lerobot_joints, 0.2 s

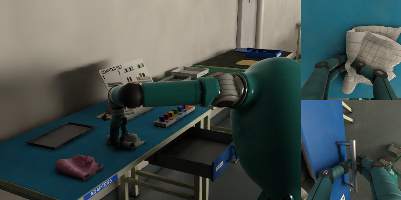R joints 56 58 -92 138 3 -74 -95, 299 -133 673, 44 19 -88, -81 -34 -48, 0, tips 0 -2 142, 12 9 146, -12 9 146. L joints 74 83 -63 90 -88 74 -41, 513 413 814, 2 -4 -100, 41 -91 5, 0, tips 0 6 140, 12 -10 143, -12 -10 143. Torso joints 424. Base. Camera -881 1238 1481, 78 -56 -28, -59 -81 -2
{"right_j1.pos": 56.3, "right_j2.pos": 58.1, "right_j3.pos": -91.6, "right_j4.pos": 137.9, "right_j5.pos": 3.3, "right_j6.pos": -74.4, "right_j7.pos": -94.6, "right_grip.pos": 0, "right_thumb_x.pos": 0.0, "right_thumb_y.pos": -1.7, "right_thumb_z.pos": 142.2, "right_index_x.pos": 11.5, "right_index_y.pos": 8.7, "right_index_z.pos": 145.9, "right_middle_x.pos": -11.5, "right_middle_y.pos": 9.0, "right_middle_z.pos": 146.0, "left_j1.pos": 74.4, "left_j2.pos": 83.0, "left_j3.pos": -63.4, "left_j4.pos": 89.6, "left_j5.pos": -87.6, "left_j6.pos": 74.1, "left_j7.pos": -41.3, "left_grip.pos": 0, "left_thumb_x.pos": 0.0, "left_thumb_y.pos": 6.0, "left_thumb_z.pos": 139.8, "left_index_x.pos": 11.5, "left_index_y.pos": -9.9, "left_index_z.pos": 143.3, "left_middle_x.pos": -11.5, "left_middle_y.pos": -10.4, "left_middle_z.pos": 143.1, "t1.pos": 424.1, "forward.pos": 0.0, "left.pos": 0.0, "turn_left.pos": 0.0}

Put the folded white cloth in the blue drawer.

{"right_j1.pos": 56.6, "right_j2.pos": 58.6, "right_j3.pos": -91.5, "right_j4.pos": 139.1, "right_j5.pos": 4.0, "right_j6.pos": -75.1, "right_j7.pos": -94.8, "right_grip.pos": 0, "right_thumb_x.pos": 0.0, "right_thumb_y.pos": 13.0, "right_thumb_z.pos": 132.5, "right_index_x.pos": 11.5, "right_index_y.pos": -7.5, "right_index_z.pos": 137.8, "right_middle_x.pos": -11.5, "right_middle_y.pos": -7.6, "right_middle_z.pos": 137.8, "left_j1.pos": 74.5, "left_j2.pos": 82.4, "left_j3.pos": -63.5, "left_j4.pos": 89.5, "left_j5.pos": -87.8, "left_j6.pos": 74.1, "left_j7.pos": -41.0, "left_grip.pos": 0, "left_thumb_x.pos": 0.0, "left_thumb_y.pos": -4.9, "left_thumb_z.pos": 135.5, "left_index_x.pos": 11.5, "left_index_y.pos": 2.1, "left_index_z.pos": 139.3, "left_middle_x.pos": -11.5, "left_middle_y.pos": 1.6, "left_middle_z.pos": 139.1, "t1.pos": 424.4, "forward.pos": 0.2, "left.pos": 0.2, "turn_left.pos": 0.0}
